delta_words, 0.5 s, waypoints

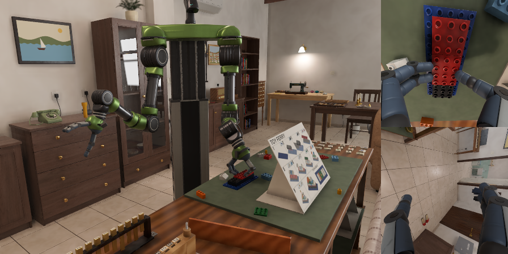R -497 294 1153, -48 52 -71, -31 -85 -42, 126, tips 0 -75 146, 12 74 147, -12 74 147. L 231 511 1255, 1 100 -3, 74 -3 -68, 36, tips 0 26 127, 12 -27 129, -12 -27 129. Base. Camera 1350, -1 20 98, 100 3 0

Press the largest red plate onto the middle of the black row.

R right 1 down 1 near 2 tipaway 0i500500500m500500500 L down 1 away 1 tipaway 1 close 15t500498500i500502500m500502500 B500500500
